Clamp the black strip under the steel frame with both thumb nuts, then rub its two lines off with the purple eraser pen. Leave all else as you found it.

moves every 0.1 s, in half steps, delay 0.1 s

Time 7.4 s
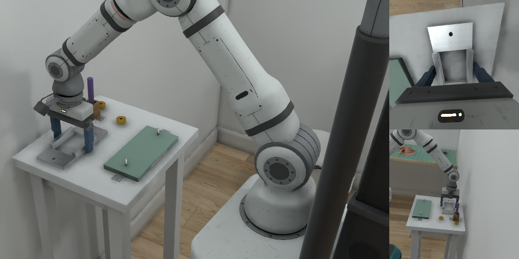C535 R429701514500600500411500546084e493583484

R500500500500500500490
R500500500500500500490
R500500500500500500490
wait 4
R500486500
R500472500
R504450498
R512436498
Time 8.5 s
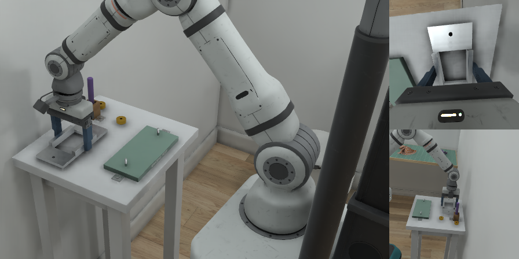C535 R429697514500600500411500546084e495580483

R534446497
R560466493
R580484490
R590490488
R594494486
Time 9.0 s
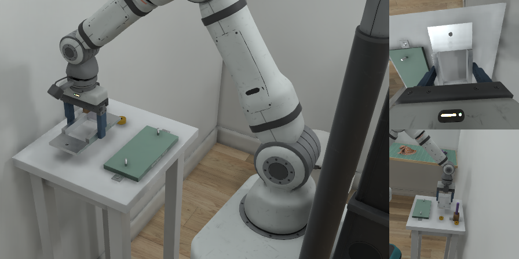C535 R443688512500600500411500546084e509571479

R596496488
R594496488
R590496488
R574496490
R556496491
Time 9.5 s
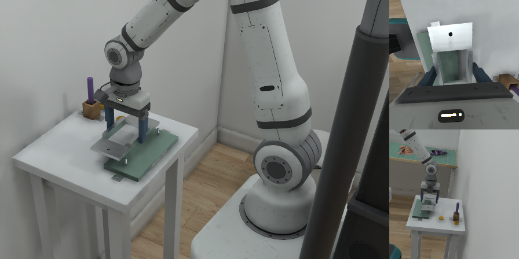C535 R468689509500600500411500546084e525564474

R530500497
R512504498
R502506500
R500504500
R500502500
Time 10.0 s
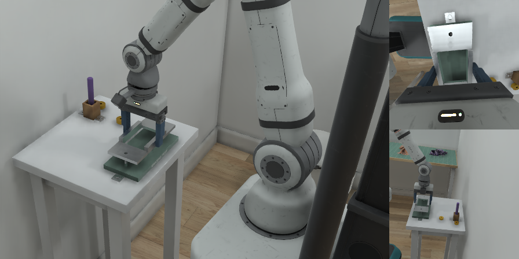C535 R474690508500600500411500546084e526563474

hold
hold
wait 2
R500500500
R500504500
R500508500
